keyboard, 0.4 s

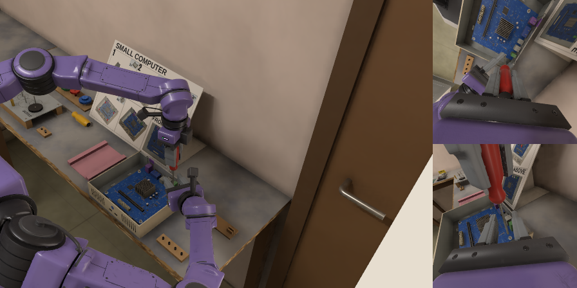R -54 885 839, -39 31 86, 91 0 41, 32. L -54 793 839, 0 100 -1, 41 1 91, 24. Base. Camera 974, 5 66 75, 100 -8 0

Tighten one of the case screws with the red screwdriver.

L> d2 f15 w1 x11
